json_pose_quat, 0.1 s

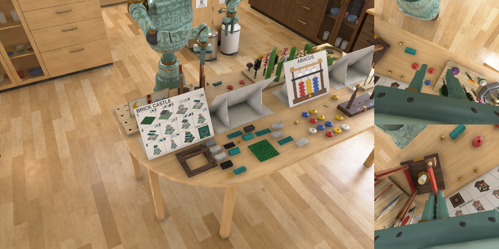R 498 -63 281, 0 0 -100, 56 83 0, 4. L 376 278 330, 0 0 -100, 1 100 0, 40. Base. Camera 1681 -1052 1209, -59 42 -69, 60 80 -2
{"right": {"position": [0.498, -0.063, 0.281], "rotation": [0.001, -0.292, -0.957, 0.001], "gripper": 0.004}, "left": {"position": [0.376, 0.278, 0.330], "rotation": [0.001, -0.005, -1.000, 0.000], "gripper": 0.040}, "base": [0.000, 0.000, 0.000]}

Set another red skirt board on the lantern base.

{"right": {"position": [0.499, -0.063, 0.276], "gripper": 0.000}}
